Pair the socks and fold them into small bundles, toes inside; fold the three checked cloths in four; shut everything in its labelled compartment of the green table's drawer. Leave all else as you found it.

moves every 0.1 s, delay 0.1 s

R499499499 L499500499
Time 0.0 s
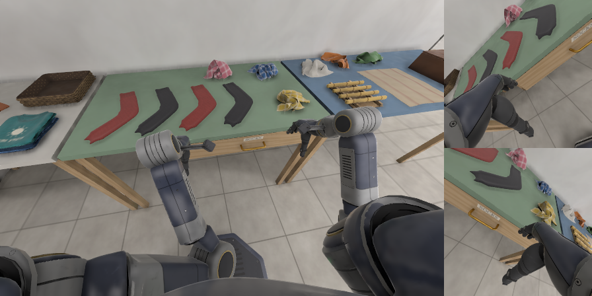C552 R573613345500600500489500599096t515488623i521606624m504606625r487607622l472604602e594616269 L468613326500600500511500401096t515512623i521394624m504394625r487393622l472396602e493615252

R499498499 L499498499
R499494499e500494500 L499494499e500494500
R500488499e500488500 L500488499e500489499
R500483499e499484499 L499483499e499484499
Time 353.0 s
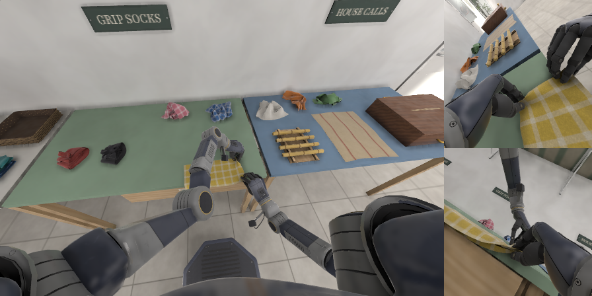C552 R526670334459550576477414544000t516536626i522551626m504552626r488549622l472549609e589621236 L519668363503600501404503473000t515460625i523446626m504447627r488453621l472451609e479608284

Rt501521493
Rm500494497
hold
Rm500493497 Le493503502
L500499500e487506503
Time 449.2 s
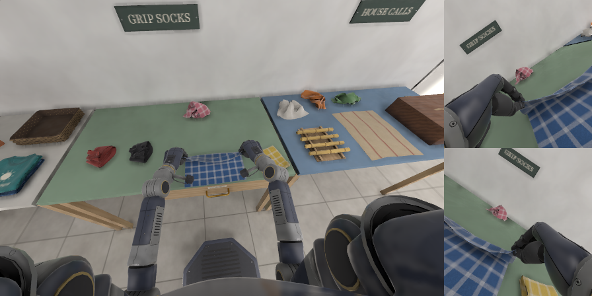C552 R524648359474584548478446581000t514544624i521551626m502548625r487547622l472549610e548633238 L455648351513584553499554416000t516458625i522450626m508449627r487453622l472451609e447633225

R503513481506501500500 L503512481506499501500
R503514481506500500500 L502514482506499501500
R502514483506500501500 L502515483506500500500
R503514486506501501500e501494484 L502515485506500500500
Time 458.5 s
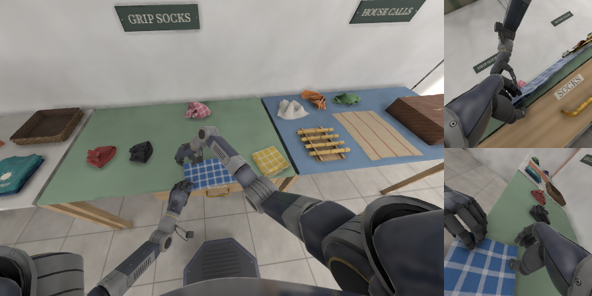C552 R455661351497600500400497502039t515520624i521574626m504574625r488575622l472576609e531617294 L459675324522560577484580442031t515471624i521429626m504423625r488431622l472432609e412622216

R499503497500499500500 L501498501496500502500t500499500m500510500r500505500l500503500
R500504497500498500500 L501498501496500502500t500499500i500503500m500503500r500502500l500499500
R500504497 L501498501496500501500t502485496i500509498m500504499r500502500l500499500
R499503497500499500500 L500497501496500501500t500499500i500506500m500505500r500503499l500501500
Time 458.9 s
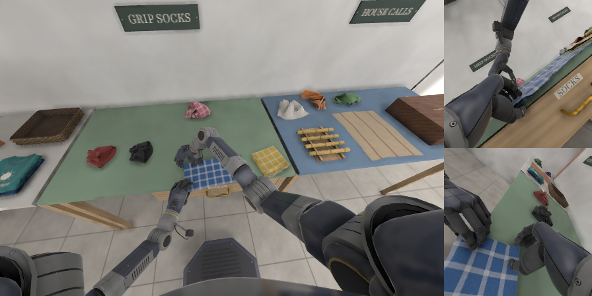C552 R455663350497600500400497500039t515520624i521574626m504574625r488575622l472576609e530617294 L460675324521564574482577438025t515470624i521430626m504429625r488433622l472432609e411621214

R499504497500498500500 L500497501497500501500
R499504497 L501497501497500501500t499507502m500504500
R499504497500499500500 L501497501497500501500t500497499i500505498m500501499r500504500l500505500
R500504498 L500496501501499500500t501486496i499509497m500503498r500504500
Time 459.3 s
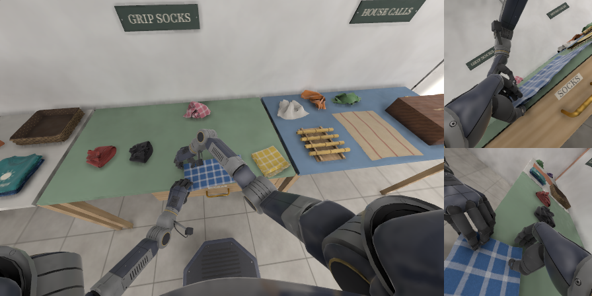C552 R454665349497600500400497498039t515520624i521574626m504574625r488575622l472576609e530617294 L460674325520568570481573434019t515469624i521435626m504434625r488436621l472434609e411621213

R501505499 L500496499506499498500t502483495i499510497m500504499
R501506499 L500496498508500498500t501491497i500505499m500503500r500502500
R501507499 L500495499509500498500t500499500i500500501m500500501
R501506499 L500495500509500497500t499502501r500502500l500501500
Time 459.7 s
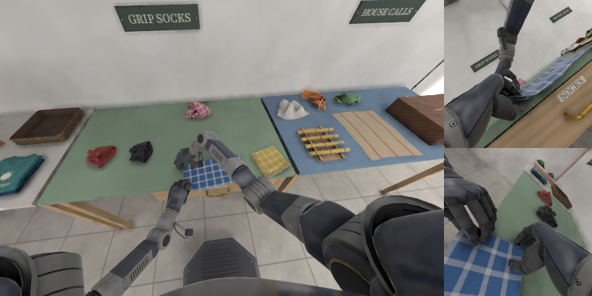C552 R454668349497600500400497497039t515520624i521574626m504574625r488575622l472576609e530617294 L459672325521562575483578440004t517459622i521442624m504437624r488440621l472438609e411621213

R501506499 L500494499509500497500l500502500
R501504499 L500496499507500499500t499501500r500502500
L501498500t498508501i500496500r500496500l500497500
Lt498510502i500495501r500494500l500494500
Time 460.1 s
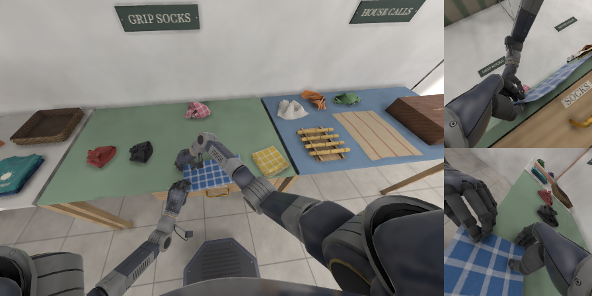C552 R454669349497600500400497497040t515520624i521574626m504574625r488575622l472576609e529617294 L459671325522553582485585449009t516462623i521441625m504436625r488442621l472440609e411622215

Lt498509502r500495500
Lt500503500
Lt500499500
L501499499
hold
L501499499
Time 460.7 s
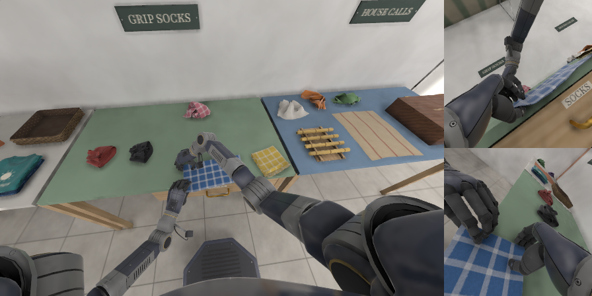C552 R454669349497600500400497497040t515520624i521574626m504574625r488575622l472576609e529616294 L459670325522553582485585449019t515470625i521436626m504436625r488436621l472434609e412622216

hold
Rt500501501
hold
Rt500505500i500494500m500495500r500495500l500495500 Lt500494500i500506500m500504501r500504500l500505500
R503503499t500506500 L500499498499500500500e495498501
R504503499500499500500t500507500i500493500m500495500r500495500l500495500 L500499497498500500500t500494500i500507500m500505500r500505500l501505500
R504503499i500493500m500495500r500494500l500495500 L500500496498500500500t500494500i500507500m500506500r500505500l501505500
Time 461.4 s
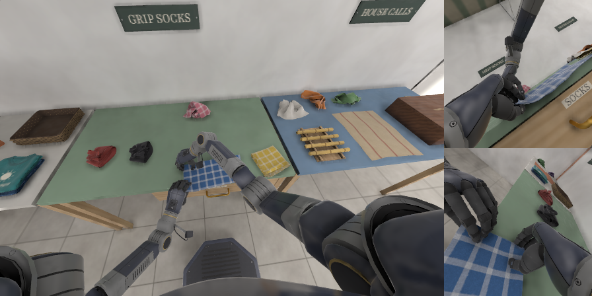C552 R454669349497600500400497497032t515522625i521569626m504570625r488570622l472572609e529616294 L459670324522554581486584448009t515465625i521442626m504440626r488440621l472438609e411622216

R504503499500500500500t500506500i500493500m500495500l500495500 L500500496498500501500t500494500i500507500m500506500r500505500l500505500
R504503499t499507500i500493500m500495500r500494500l500495500 Lt500494500i500507499m500506500r500505500l500505500
R505503499500500500500t499507500i500493500m500495500r500494500l500495500 Lt500493499i500508498m500506499r500505500l500505500
R505503498500500499500t499507499i500493499m500495500r500494500l500495500 Lt500492499m500507499r500505500l500505500
